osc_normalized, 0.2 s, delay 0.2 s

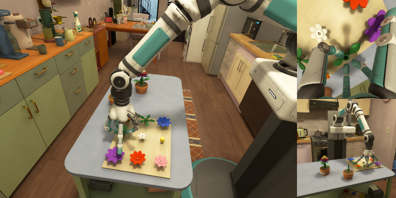R 644 196 41, 0 6 -100, 100 0 0, 27, tips 0 -22 133, 113 -37 129, 13 17 133, -13 18 133, -113 -37 129. Base. Camera 449 639 546, 17 -81 -57, -97 -24 6

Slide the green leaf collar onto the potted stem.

[-0.002, 0.003, -0.026, 0.007, 0.004, -0.018, 0.66, 0.000, 0.000, 0.000, 0.000, 0.000, 0.000, 0.000, 0.000, 0.000, 0.000, 0.000, 0.000, 0.000, 0.000, 0.000, 0.000, 0.000, 0.000]
